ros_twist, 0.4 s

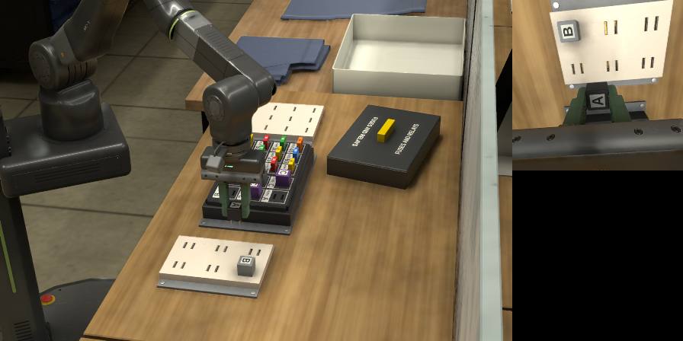R 289 -598 102, 0 -1 -100, -85 52 0, 27. Base. Camera -73 -1904 963, 26 83 -50, 95 -32 -4

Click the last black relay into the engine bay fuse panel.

twist: {linear: {x: 0.168, y: 0.131, z: 0.002}, angular: {x: 0.00, y: 0.00, z: 0.00}}
gripper: {position: 0.000}
cmd_vel: {linear: {x: 0.000, y: 0.000}, angular: {z: 0.000}}
